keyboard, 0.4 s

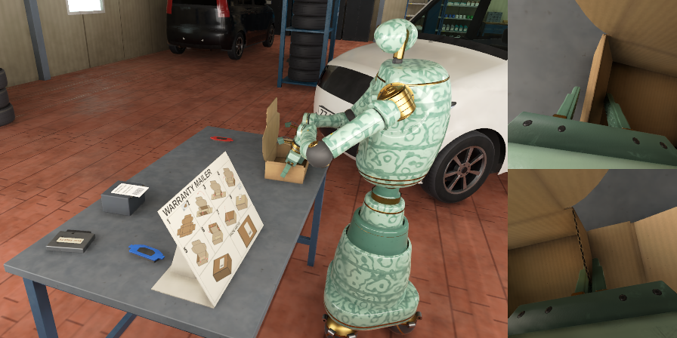R 206 752 1773, -40 91 9, 23 0 97, 3. L 164 727 1530, -37 92 13, 25 -3 97, 45. Base. Camera 1571, 2 43 90, 100 -4 0

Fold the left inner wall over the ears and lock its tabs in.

R> x3 L> f3 s4 k2 j4 x1
